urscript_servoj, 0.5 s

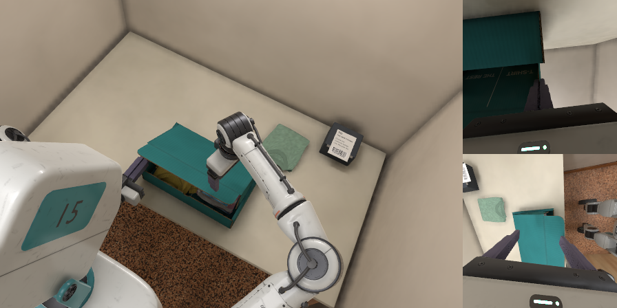R joints 121 25 -109 90 111 -82 -17, 503 -108 296, 12 0 -99, -96 24 -12, 108. L joints 60 41 -119 121 -42 -95 118, 496 162 141, 100 0 -7, 0 100 -5, 3. Torso joints 403. Base. Camera 93 -230 1179, 46 14 -88, 48 -87 11
servoj([2.1037, 0.4364, -1.9106, 1.5695, 1.9448, -1.4263, -0.2891]) # right
rq_move(41) # right
servoj([1.0480, 0.7090, -2.0709, 2.1051, -0.7305, -1.6556, 2.0520]) # left
rq_move(249) # left
set_torso([0.403])
set_base([0.000, 0.000, 0.0000])

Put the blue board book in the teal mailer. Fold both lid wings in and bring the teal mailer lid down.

servoj([2.0124, 0.1743, -1.8710, 1.3416, 1.9607, -1.4317, -0.4462]) # right
rq_move(1) # right
servoj([1.0349, 0.7013, -2.0773, 2.0812, -0.7667, -1.6630, 2.0706]) # left
rq_move(245) # left
